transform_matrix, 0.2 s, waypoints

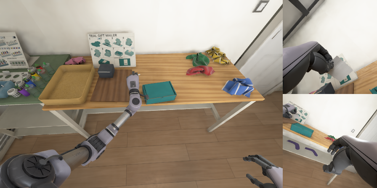R 537 -253 989, 25 38 -89, 75 52 42, 45, tips 15 17 124, 23 77 125, 5 77 125, -11 40 66, -27 38 59. L 619 470 992, 61 68 -41, -28 -30 -91, 0, tips 16 -44 122, 21 -55 124, 5 -53 124, -12 -43 56, -28 -40 51. Base. Head 42 52. Camera 216 50 1529, 46 41 -79, 67 -75 0
right matrix: -0.619 0.746 0.245 0.537 0.770 0.515 0.377 -0.253 0.155 0.422 -0.893 0.989; gripper: 0.045; thumb: 0.015 0.017 0.124; index: 0.023 0.077 0.125; middle: 0.005 0.077 0.125; ring: -0.011 0.040 0.066; little: -0.027 0.038 0.059
left matrix: 0.741 -0.279 0.611 0.619 -0.672 -0.302 0.676 0.470 -0.004 -0.912 -0.411 0.992; gripper: 0.000; thumb: 0.016 -0.044 0.122; index: 0.021 -0.055 0.124; middle: 0.005 -0.053 0.124; ring: -0.012 -0.043 0.056; little: -0.028 -0.040 0.051
base: 0.000 0.000 0.000
head: 0.730 0.907

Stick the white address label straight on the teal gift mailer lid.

right matrix: -0.620 0.746 0.245 0.537 0.769 0.515 0.379 -0.253 0.157 0.423 -0.893 0.989; index: 0.023 0.078 0.125; middle: 0.005 0.076 0.125; ring: -0.012 0.040 0.065
left matrix: 0.752 -0.262 0.605 0.647 -0.659 -0.296 0.692 0.423 -0.002 -0.919 -0.395 0.992; thumb: 0.018 -0.056 0.117; index: 0.020 -0.047 0.121; middle: 0.005 -0.046 0.120
